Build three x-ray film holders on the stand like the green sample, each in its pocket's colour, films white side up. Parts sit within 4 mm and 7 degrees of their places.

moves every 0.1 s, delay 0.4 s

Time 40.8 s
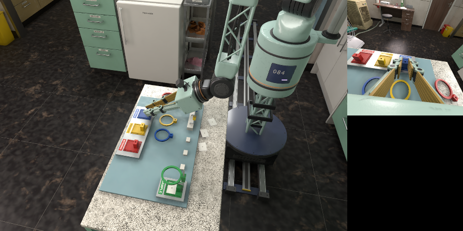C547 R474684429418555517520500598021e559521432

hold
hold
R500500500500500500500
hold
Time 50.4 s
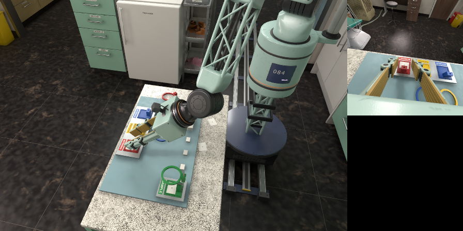C547 R463679387428568514520501598050e564523426

R553498503502495502500
R553499503501495502500
R552500504501496502500
R552502503501496502500
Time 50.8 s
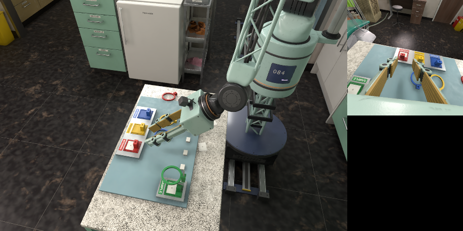C547 R484675388424565508512501599055e577514425

R550504503501496502500
R547505503501496502500
R541507503502497502500
R533510502501498501500
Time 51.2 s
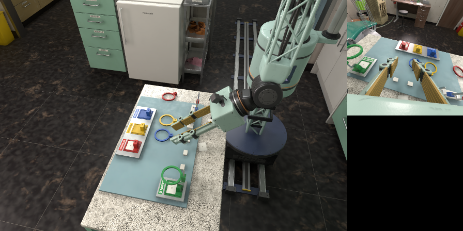C547 R506674389421561502504501600055e590510421

R523513501501499500500
R514514502
R506512501501500500500
R501509500
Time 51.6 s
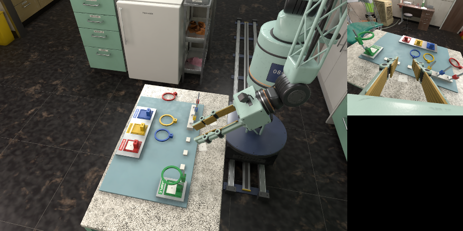C547 R526675390419558497497501600055e603510414

hold
R499501500
hold
hold
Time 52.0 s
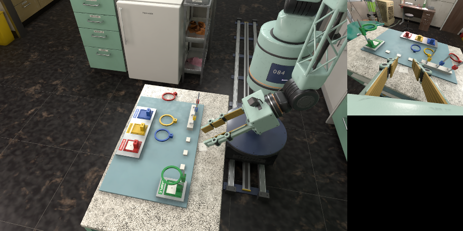C547 R533680391418557496495500600055e607515409

R499508500
R497516500
R496523499
R496523500
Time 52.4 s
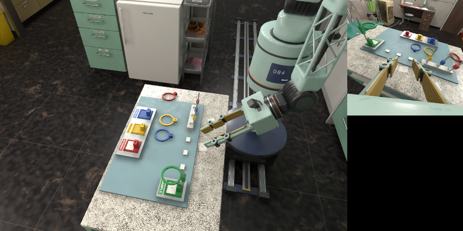C547 R533681391418558496495500600055e607516409

R497518500
R498512500
R500505500
R500502500
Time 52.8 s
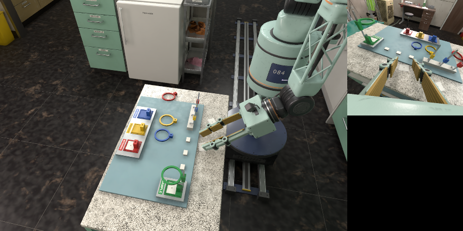C547 R532687391418558497496500600055e605521405

R500502500500500499482
hold
hold
hold
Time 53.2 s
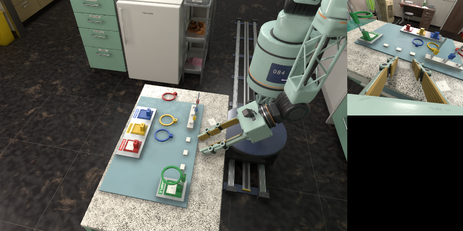C547 R531693391418557497496500600055e603526402

hold
hold
R500502500500500500496
hold
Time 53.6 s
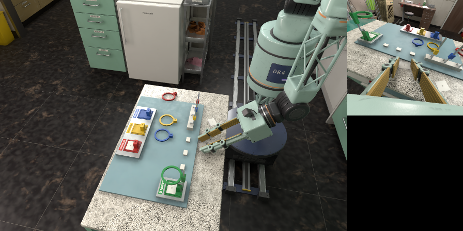C547 R531693391418558496496500600041e603526403

hold
R498490500
R494477501500501499500
R483467505500503499500
R469465508500504500500
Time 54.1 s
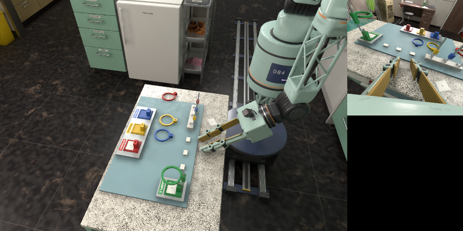C547 R531693391418557496496500600040e603526402

R458470511500505500500
R455478512500505500500
R471489508500503501500
hold
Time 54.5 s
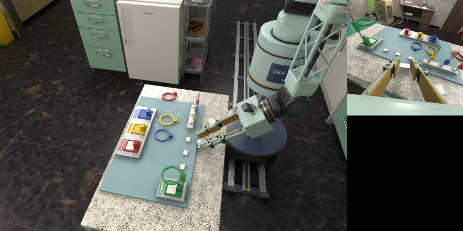C547 R528684392419558498497500600040e602519408

hold
hold
hold
R500500499
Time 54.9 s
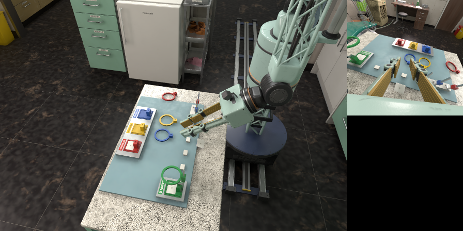C547 R511675396419559503504500600037e592511419

R503500500500501500519
R513499499500503500500
R524498496500505501500
R532499494500507503500
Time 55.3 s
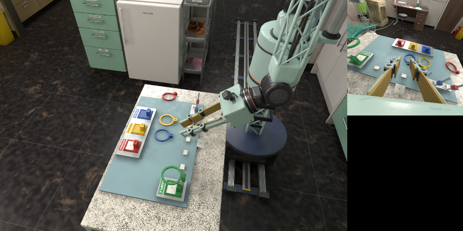C547 R512675396419558503504500600037e593511418

R535502494500509503500
R532504495501509503500
R525508496501508502500
R515512497501506501500
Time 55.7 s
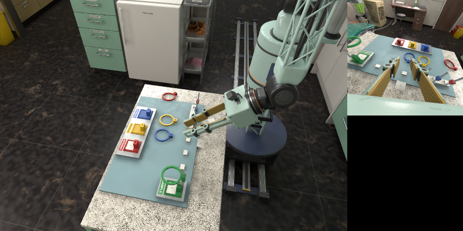C547 R517674395418558506507500600048e597511416

R507513499
R501510500500501500500
R499506501
hold
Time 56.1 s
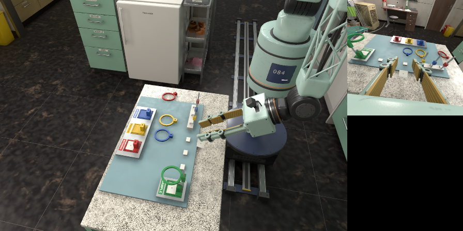C547 R530676393417554515519501598056e609516408

R500501500
hold
hold
R498508501
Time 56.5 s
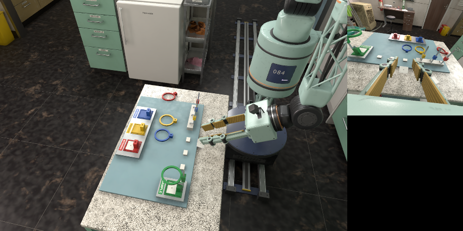C547 R531680393417553518522500598056e609520404

R497516501
R495523501501500501500
R496523501
R497519500
R498511500
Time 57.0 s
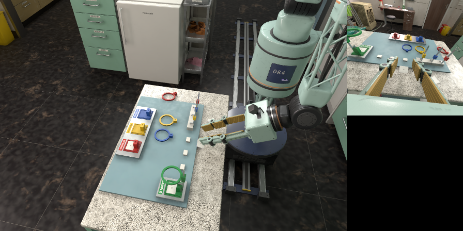C547 R531681393418554518522501598056e609521404

R500505500
R500502500
hold
R500500500499500500482
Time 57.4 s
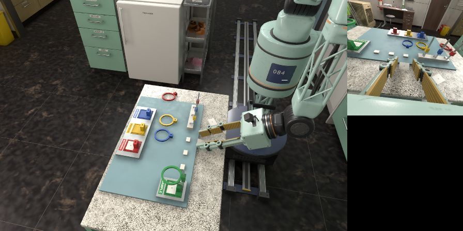C547 R529691393417553519522500598056e606530399

R500500500
hold
hold
hold
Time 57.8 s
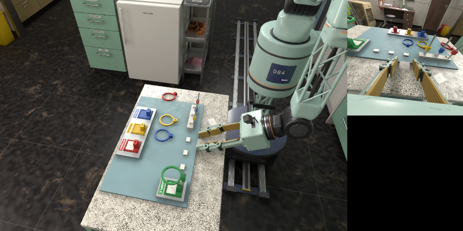C547 R529692393417553518522500598056e606531399

hold
R496491501500500499496
R490482502
R477478506500500497500
R463480508499500496500
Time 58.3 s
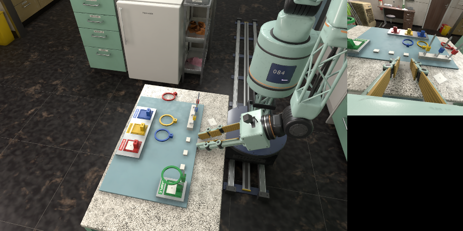C547 R529692393417553518522501598040e606531399

R453483511499500495500
R450485512499500495500
R449487512498499494500
R449489512498499494500
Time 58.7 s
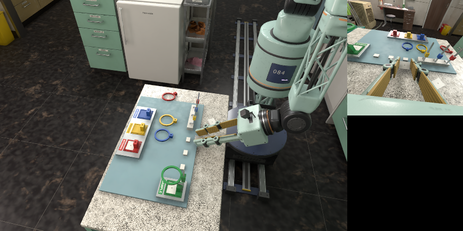C547 R525686394418554518522500598040e603525404

R449489512498499494500
R449491512498499495500
R448493512498499495500
R450495512498499495500
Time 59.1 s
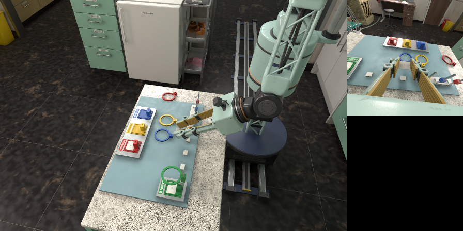C547 R504680399423561518522499597040e587516417

R454497511498500496500
R459499509498499497500
R467503507499499498500
R475507506499499499500
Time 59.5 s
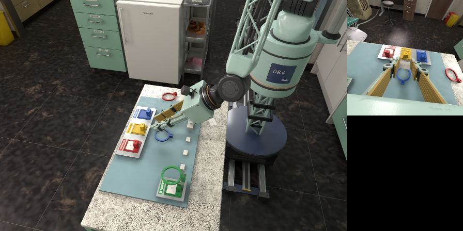C547 R485676404428568517522499598040e572511431

R488513503
R498517500
R503514499
R502509499
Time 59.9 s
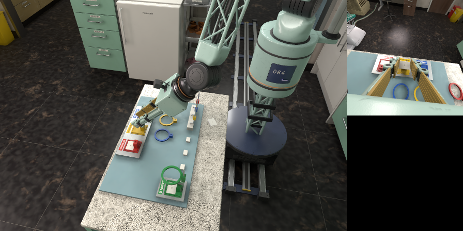C547 R464675409434573515522499598040e561512439

R501504500
hold
hold
hold
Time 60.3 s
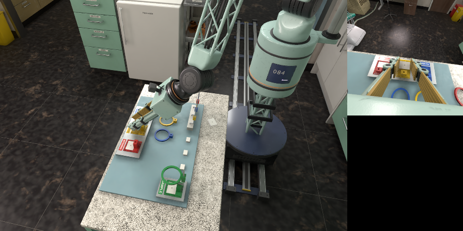C547 R461681410433573515521500598040e557516439

R502503500500500499500
R503505499500500498500
R502506499
R501505500
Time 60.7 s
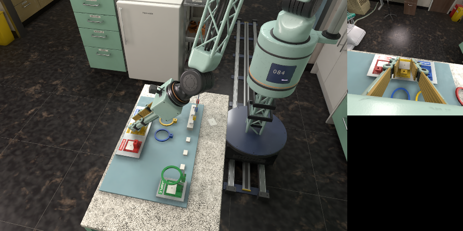C547 R461682410433573514521500598040e557517438

R500504500
R500502500500500500510
hold
hold
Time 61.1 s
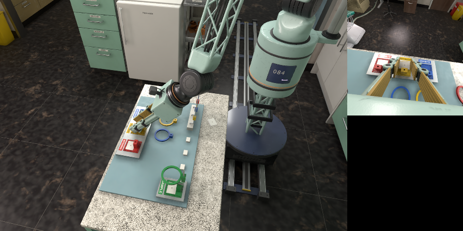C547 R462684410435574515522500598040e557517438

hold
hold
hold
R504490500
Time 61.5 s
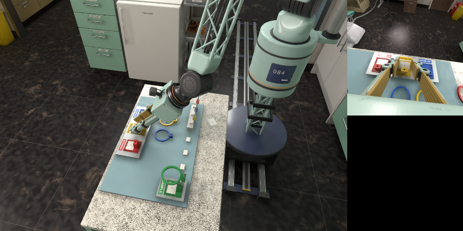C547 R462685410435574515522500598050e556518437

R510479500500499499500
R523472502500497499500
R534472505500496498505
R542473507500494498500
R545474509500494497500
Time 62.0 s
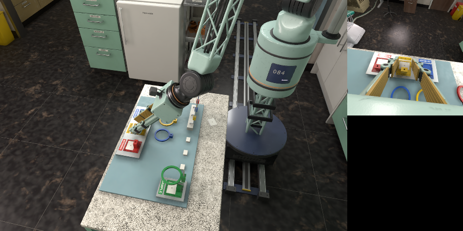C547 R463684410435574515522500598050e557517438

R547478511500494497500
R548480510501493496500
R549482510501493496500
R549484511501493496500
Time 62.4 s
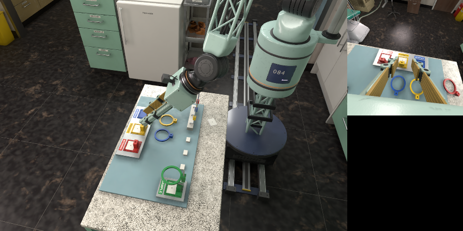C547 R476672411435575510515500599053e567503443

R551487512501493496500
R551490512501493496500
R552494511501493495500
R552498511501493495500
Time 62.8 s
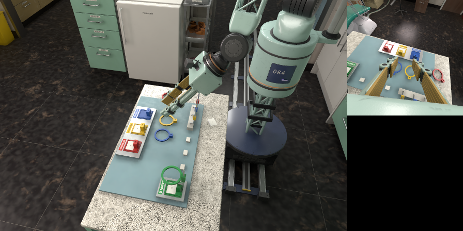C547 R496662415436577502504500600055e580489450

R551506512501493496500
R549514511501493496500
R542525509501493496500
R532534508501494496500
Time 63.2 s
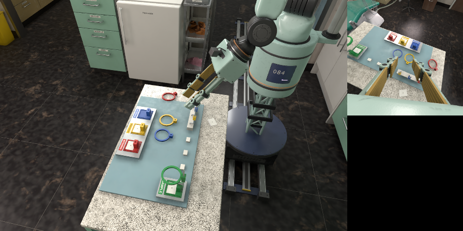C547 R515658419439579496494500600055e593479456

R521537505501495497500
R511534503501496497500
R504528501501497497500
R501523500
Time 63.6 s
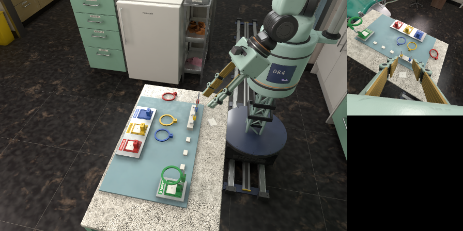C547 R538662423443581489481500598055e599478454

R500515500
R500509500500499499500
hold
R500501500
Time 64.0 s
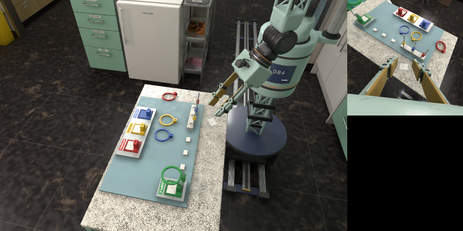C547 R544675425446583487476500597055e593488442

hold
hold
R498507500
R497515500
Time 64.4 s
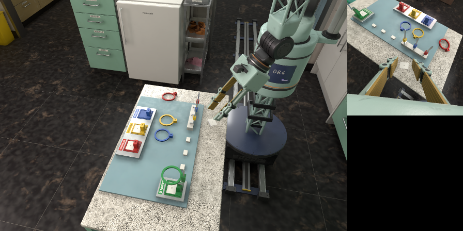C547 R544681425447584486474500597055e590492439

R496523499
R496524499
R497518499
R498511499
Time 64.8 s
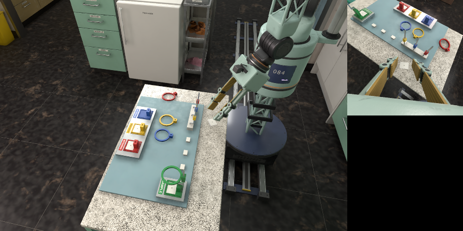C547 R544682425447584486474500597055e589493438

hold
R499502499
hold
R500501500500500500490
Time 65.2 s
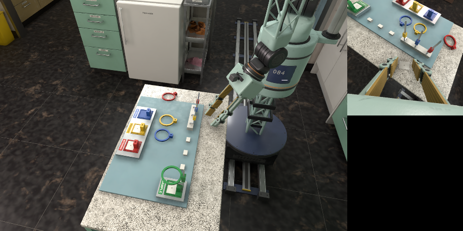C547 R542691424447584486474500597055e584502432

R500501500500500500490
R500501500500500500490
R500501500500500500490
R500501499500500500492
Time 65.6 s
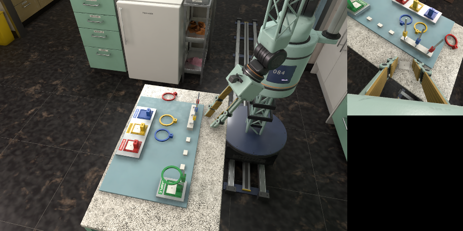C547 R542692424447584486474500597055e583503431

hold
hold
hold
R500501500500500500496
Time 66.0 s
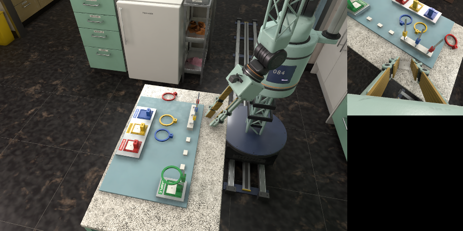C547 R542692424447584486474500597042e583503431

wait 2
R500489500500501500500
R499476500
R497462500500503500500
R492455499500505500500
R487451499501506500500
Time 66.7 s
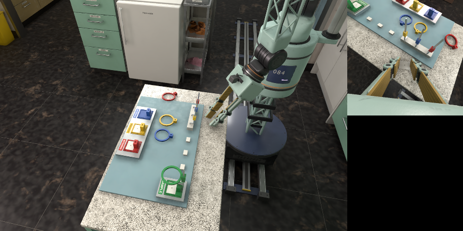C547 R542692424447584486475500597040e583503431

R481451498501506500500
R472455497500507500500
R465461497500507500500
R458470497500507501500
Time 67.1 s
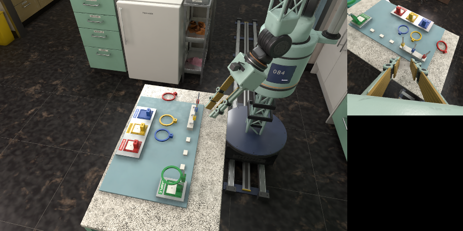C547 R540675424446584488479500598040e590490442

R453478497500507502500
R449487497500507502500
R448494498500507502500
R447501500500508502500
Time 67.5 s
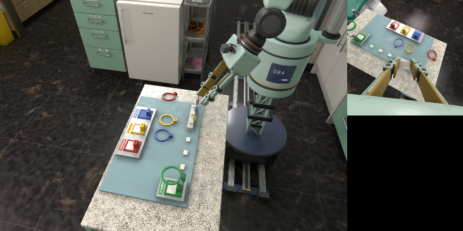C547 R527657423447585494489500599040e596475460

R447506501500508502500
R448513502500507502500
R450518503500506503500
R452522506500506503500
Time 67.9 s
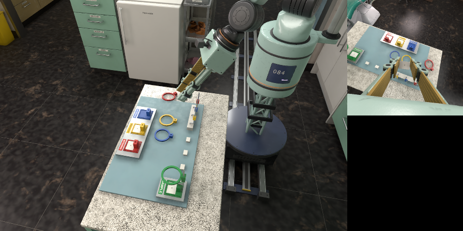C547 R506652422447585500500500600040e589476464

R455526508500506502500
R460530511500505502500
R466532513500505502500
R475530515500504502500
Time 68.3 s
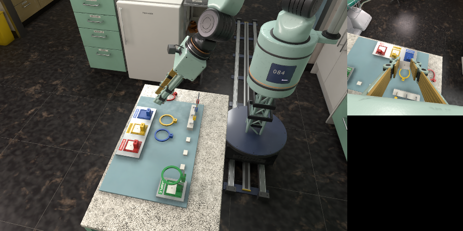C547 R484658423447585506511500599040e575485462

R483528515500503502500
R493524510
R499521505
R502515502
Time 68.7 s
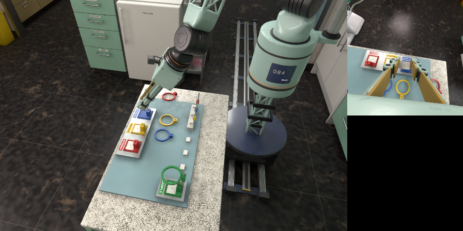C547 R468671427448585510519500598040e560497458

R503509501
R502505500
hold
hold
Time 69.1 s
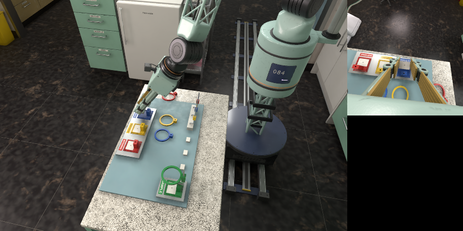C547 R465680431446584511521500598040e553504457

hold
R502503500
R503507500
R502507500
